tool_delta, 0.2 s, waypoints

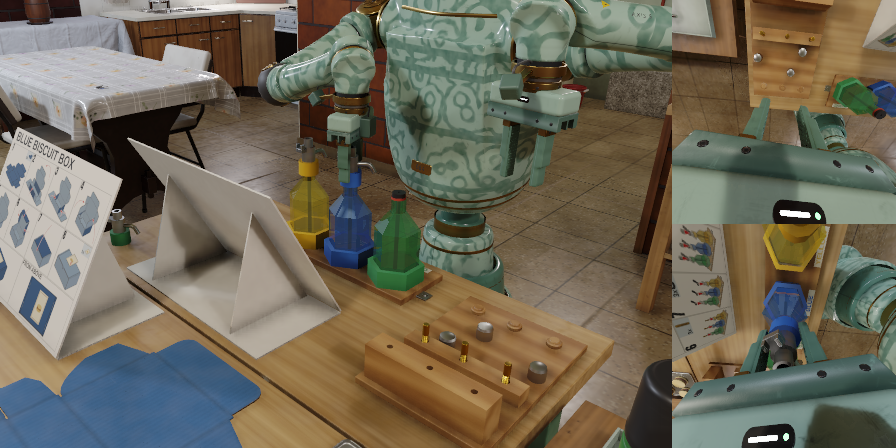R 29 391 1096, -1 100 -1, 43 1 90, 41. L 264 283 798, -2 100 0, -62 -1 78, 39. Base. Camera 590, 0 42 91, 100 -1 0

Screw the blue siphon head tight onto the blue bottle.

R500500500500500588490 L500499499 B500500500
